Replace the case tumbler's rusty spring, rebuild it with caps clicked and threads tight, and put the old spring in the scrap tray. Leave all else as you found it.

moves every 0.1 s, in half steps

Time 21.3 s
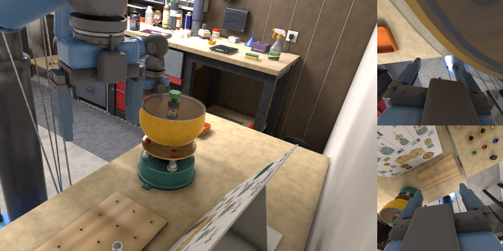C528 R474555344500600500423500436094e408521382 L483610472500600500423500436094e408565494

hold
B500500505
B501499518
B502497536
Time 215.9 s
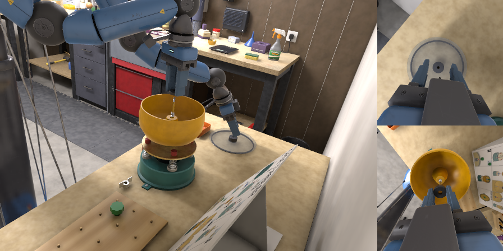C528 R501574436500600500565499424031e425535422 L565630493550587497494500400054e461553499

hold
hold
hold
R498500500
hold
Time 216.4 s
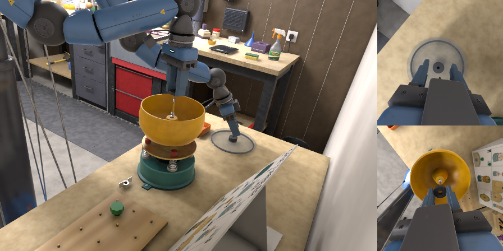C528 R501574436500600500565499424031e425535422 L566630493550587497494500400054e461553499

hold
hold
R500516500
R498534500
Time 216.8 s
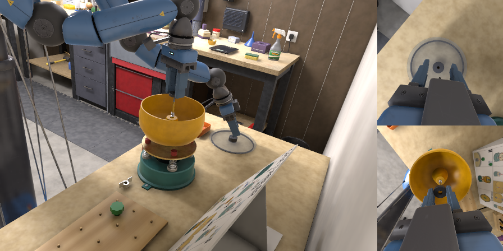C528 R501577436500600500565499424031e424535422 L565630493550587497494500400054e461553499

R498548500
R500554500
R500544500
R500528502
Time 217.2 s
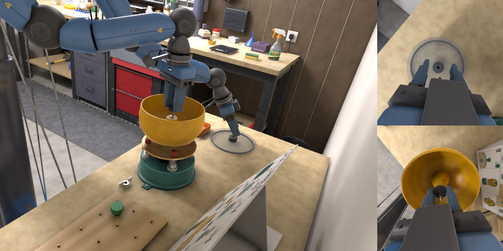C528 R501587436500600500565500424031e423537422 L565630493550587497494500400054e461553499

R500514502
R498504502
R496500499
R496502497 L500500500
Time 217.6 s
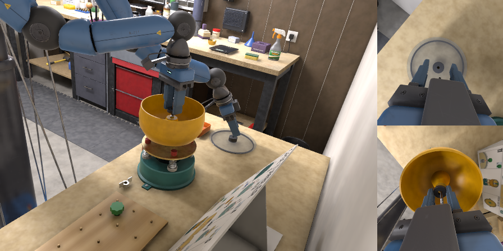C528 R501588436501600500565499424031e422537422 L565630493550587497494500400054e461553499

R499502496 L500510500
R501502496 L500520500
L500526500
R504504499 L500528500
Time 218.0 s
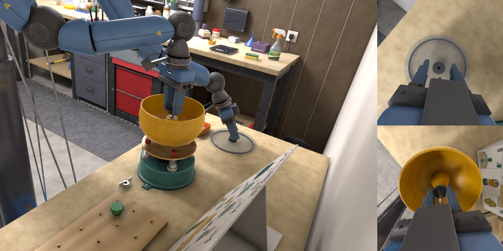C528 R501588436500600500565499424031e422537422 L565635493550587497494500400054e463552499

R502504500 L500524500
R498502502 L500514500
L500506500
hold
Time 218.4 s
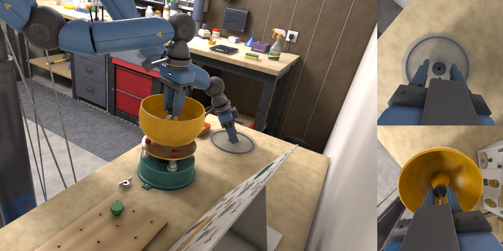C528 R501589436500600500565499424031e422537422 L566638493550587497494500400054e465550499

hold
L498500500500500500460
L498500500500500500460
L500498500500500500460
L500498500500500500460
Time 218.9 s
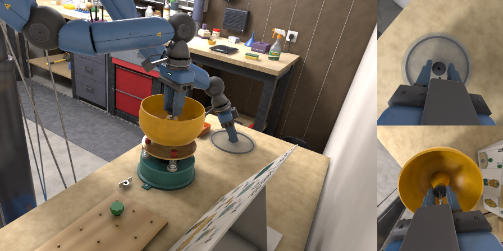C528 R501589436500600500565499424031e422537422 L566638493550587497494500400034e465550499

L500500500498500500466
hold
L500500500500500500500
hold
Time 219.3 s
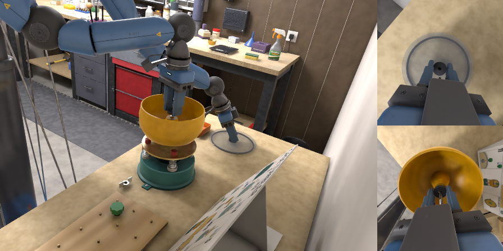C528 R501589436501600500565499424031e422537422 L566638493550587497494500400033e466550499

hold
hold
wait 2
R500508502
R500516502
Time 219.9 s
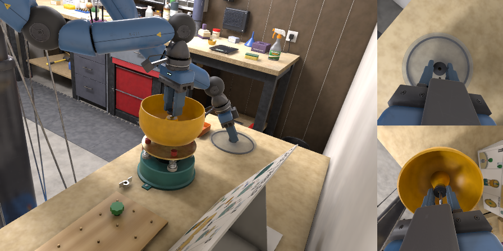C528 R501590436500600499565499424031e422537422 L566638493550587497494500400033e466550499

R500518502
R500514500500500500519
hold
R500502500
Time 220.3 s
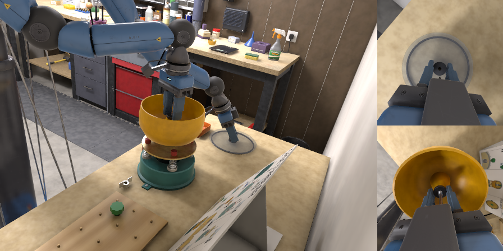C528 R501593436500600499565499424039e422537422 L566638493550587497494500400033e466550499

hold
R500496500
R500482500
R500464500
